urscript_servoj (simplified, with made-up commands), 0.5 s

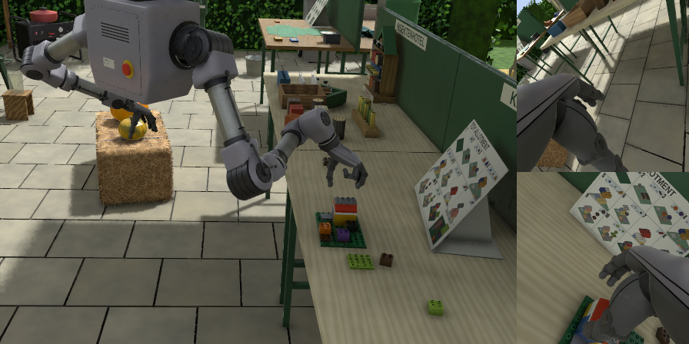R joints -16 36 123 2 -84 62, 383 -454 109, 0 0 -100, 72 -70 0, 67, tips 15 7 124, 25 91 126, 5 88 125, -11 40 66, -27 37 59. L joints -39 59 111 24 -30 37, 344 484 26, 0 0 -100, -100 0 0, 96, tips 15 12 123, 26 -105 124, 5 -106 125, -16 -106 122, -40 -102 103. Torso joints 490. Base. Camera -955 -1280 819, 69 60 -40, 67 -74 4
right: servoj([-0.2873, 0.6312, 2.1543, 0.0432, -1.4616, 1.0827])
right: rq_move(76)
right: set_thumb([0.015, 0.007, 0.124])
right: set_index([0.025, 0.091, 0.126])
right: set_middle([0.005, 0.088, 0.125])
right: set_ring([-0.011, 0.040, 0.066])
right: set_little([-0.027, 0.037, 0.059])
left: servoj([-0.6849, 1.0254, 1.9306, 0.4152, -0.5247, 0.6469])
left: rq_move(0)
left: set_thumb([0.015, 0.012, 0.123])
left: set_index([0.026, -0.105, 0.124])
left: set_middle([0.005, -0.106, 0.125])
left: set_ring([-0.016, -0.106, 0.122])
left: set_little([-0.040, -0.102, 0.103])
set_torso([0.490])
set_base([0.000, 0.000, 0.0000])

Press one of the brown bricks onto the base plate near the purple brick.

right: servoj([-0.0247, 0.3506, 2.0384, 0.0624, -1.4209, 0.4954])
right: rq_move(143)
right: set_thumb([0.015, 0.019, 0.124])
right: set_index([0.023, 0.076, 0.126])
right: set_middle([0.005, 0.073, 0.126])
left: servoj([-0.6833, 1.0242, 1.9308, 0.4193, -0.5253, 0.6432])
